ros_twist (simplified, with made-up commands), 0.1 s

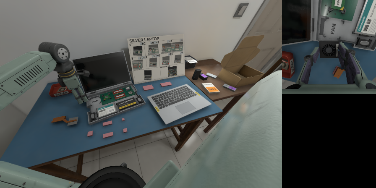R 735 -26 69, 5 0 -100, -100 5 -5, 52. Base. Head -38 44. Camera 221 -50 462, 57 -44 -69, -61 -79 0

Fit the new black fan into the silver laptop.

twist: {linear: {x: -0.044, y: -0.154, z: -0.055}, angular: {x: -0.06, y: 0.14, z: -0.49}}
gripper: {position: 0.047}
cmd_vel: {linear: {x: 0.000, y: 0.000}, angular: {z: 0.00}}
head: {pan: 0.00, tilt: 0.00}
